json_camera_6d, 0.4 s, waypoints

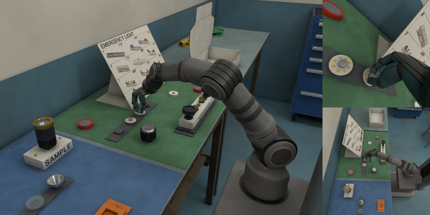R -88 8 1158, -1 88 47, -69 -35 63, 12, tips 13 25 105, 20 49 105, 5 50 106. Base. Camera 1357, 1 -88 -47
{"arm": {"position": [-0.088, 0.008, 1.158], "rotation": [-0.723, 0.317, -0.614, -0.691, -0.346, 0.635], "gripper": 0.012, "thumb": [0.013, 0.025, 0.105], "index": [0.020, 0.049, 0.105], "middle": [0.005, 0.050, 0.106]}, "base": [0.000, 0.000, 0.000]}

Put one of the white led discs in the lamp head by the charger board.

{"arm": {"position": [-0.089, 0.004, 1.156], "rotation": [-0.723, 0.316, -0.614, -0.691, -0.346, 0.635], "gripper": 0.000, "thumb": [0.013, 0.032, 0.104], "index": [0.020, 0.044, 0.105], "middle": [0.005, 0.046, 0.105]}, "base": [0.000, 0.000, 0.000]}
